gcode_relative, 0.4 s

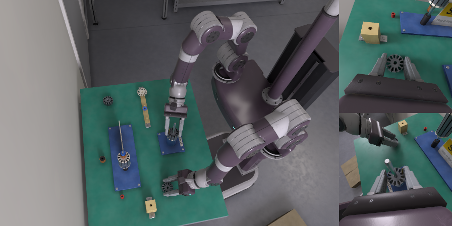R 380 -42 113, 34 64 -69, 89 -46 1, 47. L 481 143 19, 69 -27 -67, -36 -93 0, 47. Base. Camera 696 417 1225, -26 -43 -86, -91 40 8

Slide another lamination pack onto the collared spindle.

T1 G91 G1 X0.2 Y0.0 Z-0.8 A0.0 B0.0 C0.0 S63.1
T2 G91 G1 X-0.2 Y-0.1 Z-0.4 A0.0 B0.0 C0.0 S37.0
